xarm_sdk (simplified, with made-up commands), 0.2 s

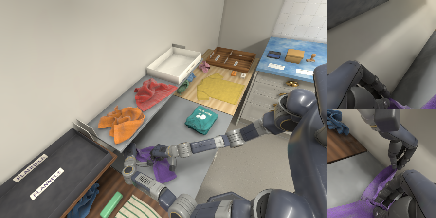R 597 76 73, 30 8 -95, 92 25 31, 3, tips 16 41 123, 20 59 125, 4 58 125, -13 54 122, -28 56 109. L 742 98 107, 40 -40 -82, -58 58 -57, 0, tips 14 -41 125, 22 -53 126, 4 -53 125, -13 -47 122, -28 -49 110. Base. Camera 241 406 978, 43 -56 -71, -84 -54 -8
right.set_servo_cartesian([597.2, 76.1, 72.7, 161.9, 0.1, 105.0])
right.set_gripper_position(24)
right.move_thumb(15.9, 40.6, 122.6)
right.move_index(20.4, 58.7, 125.3)
right.move_middle(3.8, 57.9, 124.6)
right.move_ring(-13.0, 53.7, 121.7)
right.move_little(-28.0, 55.8, 109.5)
left.set_servo_cartesian([742.4, 97.9, 106.8, -145.1, 0.1, -135.1])
left.set_gripper_position(0)
left.move_thumb(14.2, -41.2, 124.6)
left.move_index(21.5, -53.0, 126.2)
left.move_middle(3.6, -53.2, 125.2)
left.move_ring(-13.0, -46.8, 121.6)
left.move_little(-27.9, -48.6, 109.6)
base.move(0.0, 0.0, 0.0)

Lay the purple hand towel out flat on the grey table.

right.set_servo_cartesian([598.2, 79.3, 56.8, 163.6, 0.1, 105.0])
right.set_gripper_position(0)
right.move_thumb(17.0, 53.6, 117.5)
right.move_index(20.0, 48.9, 121.9)
right.move_middle(4.2, 54.5, 123.2)
right.move_ring(-12.8, 54.3, 121.1)
right.move_little(-28.0, 55.7, 109.5)
left.set_servo_cartesian([744.8, 102.3, 104.5, -145.1, 0.0, -137.1])
left.move_thumb(15.8, -50.4, 121.3)
left.move_index(20.7, -46.7, 123.3)
left.move_middle(4.2, -50.9, 124.0)
left.move_ring(-13.0, -46.7, 121.6)
left.move_little(-27.8, -48.5, 109.6)
base.move(0.1, 0.0, 0.0)
